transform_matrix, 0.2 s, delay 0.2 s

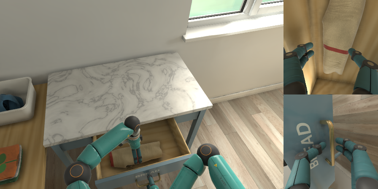R 432 22 737, 76 4 -65, -64 -4 -76, 24, tips 0 -21 146, 12 20 147, -12 20 147. L 576 69 792, -12 -1 -99, 99 6 -12, 93, tips 0 56 146, 12 -53 147, -12 -53 147. Base. Camera 135 124 1748, 65 -14 -75, -21 -98 0
right matrix: 0.054 -0.645 0.762 0.432 -0.999 -0.037 0.039 0.022 0.003 -0.763 -0.646 0.737; gripper: 0.024; thumb: 0.000 -0.021 0.146; index: 0.012 0.020 0.147; middle: -0.012 0.020 0.147
left matrix: -0.063 0.990 -0.124 0.576 0.998 0.063 -0.006 0.069 0.002 -0.124 -0.992 0.792; gripper: 0.093; thumb: 0.000 0.056 0.146; index: 0.012 -0.053 0.147; middle: -0.012 -0.053 0.147
base: 0.000 0.000 0.000

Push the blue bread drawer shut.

right matrix: 0.054 -0.645 0.762 0.432 -0.999 -0.038 0.039 0.022 0.003 -0.763 -0.646 0.737
left matrix: -0.063 0.998 -0.024 0.576 0.998 0.063 0.000 0.091 0.001 -0.024 -1.000 0.880; gripper: 0.092; index: 0.012 -0.054 0.147; middle: -0.012 -0.054 0.147
